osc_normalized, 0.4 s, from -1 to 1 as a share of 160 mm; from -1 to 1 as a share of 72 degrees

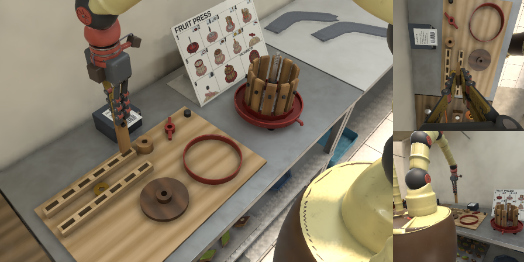R 604 266 279, 0 1 -100, -96 -28 0, 11. Base. Camera -12 509 884, 54 -43 -72, -61 -79 1

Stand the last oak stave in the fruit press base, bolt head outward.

[-0.107, -0.726, 0.140, 0.008, 0.001, 0.071, 0.89, 0.000, 0.000, 0.000]
